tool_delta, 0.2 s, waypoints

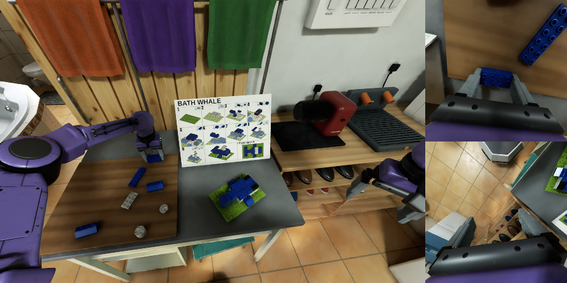R 398 398 190, 0 100 0, -82 0 57, 94. L -270 604 512, 0 100 0, -99 0 -17, 63. Base. Camera 635, 0 70 71, 100 0 0

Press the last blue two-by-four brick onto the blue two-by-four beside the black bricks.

R500500500 L500500496500500500490 B500500500
